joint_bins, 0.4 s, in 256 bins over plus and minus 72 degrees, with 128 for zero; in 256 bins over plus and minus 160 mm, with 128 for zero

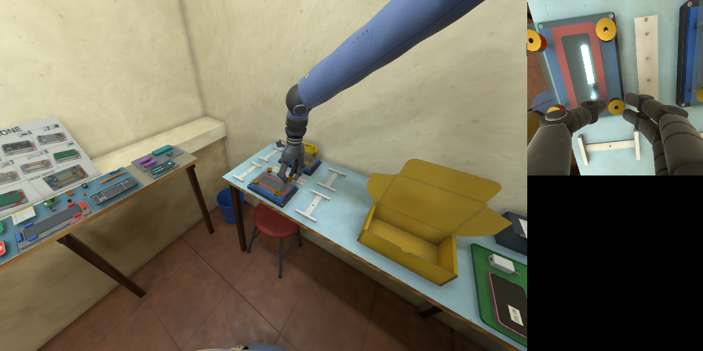R joints 130 9 -143 106 -38 27 -137, 746 -36 66, 0 0 -100, 75 -66 0, 26, tips 0 -25 176, 15 24 178, -15 24 178. Torso joints 555. Base. Camera 141 7 580, 76 10 -64, 12 -99 0

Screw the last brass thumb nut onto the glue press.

131 124 122 129 137 130 90 33 128 127 128 128 125 128 128 128 128 127 128 128 128
